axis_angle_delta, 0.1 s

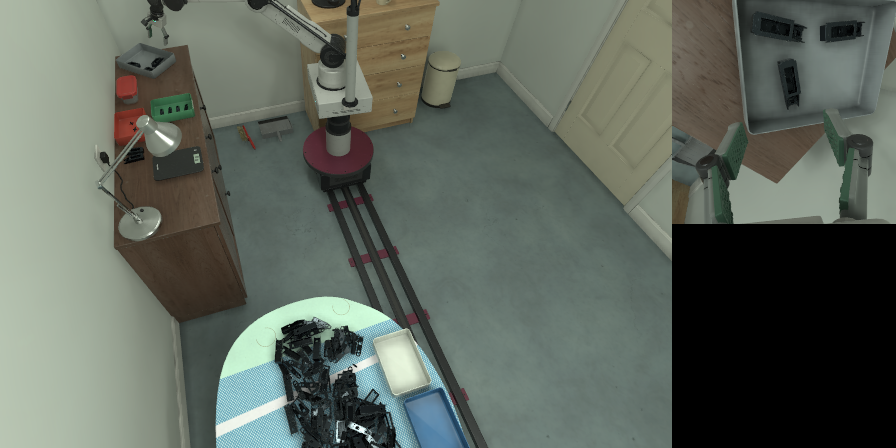R 942 -300 958, 30 -16 -94, 83 -44 34, 76. Base. Camera 417 1958 2151, -12 -58 -81, -98 20 0

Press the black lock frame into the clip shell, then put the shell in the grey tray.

done
